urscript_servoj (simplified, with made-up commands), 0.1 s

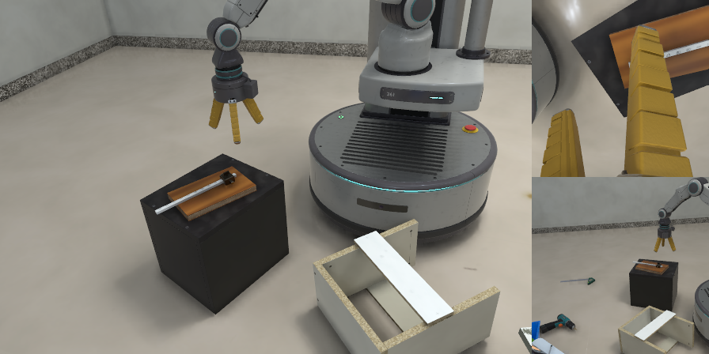R joints 46 52 84 44 -102, 407 -354 428, 0 0 -100, 84 -55 0, 100. Torso joints 62. Camera 1286 129 937, -76 -36 -55, -38 92 -8
servoj([0.7956, 0.9090, 1.4676, 0.7663, -1.7840])
rq_move(1)
set_torso([0.062])

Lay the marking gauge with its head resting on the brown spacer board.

halt
